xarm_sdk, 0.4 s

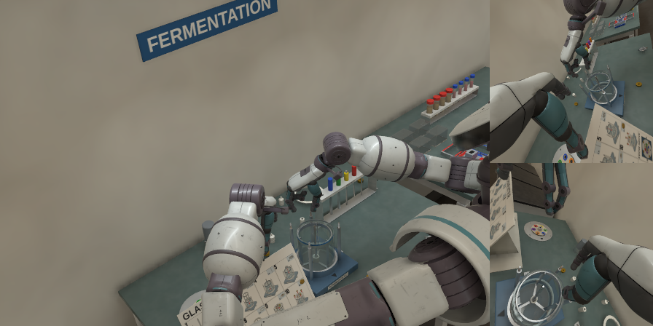R 688 -3 256, 0 1 -100, 69 72 1, 28, tips 21 25 153, 22 92 154, 9 54 93. L 609 211 328, 1 1 -100, -67 74 0, 119, tips 21 14 152, 30 -130 154, 6 -130 154. Base. Camera -360 892 1378, 70 -46 -55, -61 -79 -12
right.set_servo_cartesian([687.5, -2.6, 255.9, 179.5, -0.5, 136.4])
right.set_gripper_position(197)
right.move_thumb(21.3, 24.9, 153.2)
right.move_index(21.8, 91.6, 154.4)
right.move_middle(8.8, 54.1, 92.6)
left.set_servo_cartesian([608.8, 211.2, 328.2, 179.9, 0.6, -138.0])
left.set_gripper_position(850)
left.move_thumb(21.5, 13.6, 151.9)
left.move_index(29.9, -129.6, 153.6)
left.move_middle(5.8, -130.1, 154.5)
base.move(0.0, 0.0, 0.0)

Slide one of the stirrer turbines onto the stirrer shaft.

right.set_servo_cartesian([787.0, -4.4, 232.9, 179.7, -0.1, 127.9])
right.set_gripper_position(248)
right.move_thumb(21.3, 20.7, 153.2)
right.move_index(21.8, 95.3, 154.4)
right.move_middle(8.8, 54.0, 92.7)
left.set_servo_cartesian([609.5, 211.3, 328.5, 179.9, 0.5, -138.0])
